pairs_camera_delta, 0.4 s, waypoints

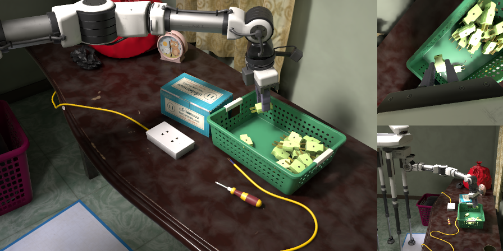R 195 -59 1032, 17 74 65, 20 62 -76, 25. Camera 697, 0 -78 -62

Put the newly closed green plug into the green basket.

position x=+0 y=+48 z=+38 rotation rx=-0.1 ry=+0.6 rz=-0.9 grip=-25
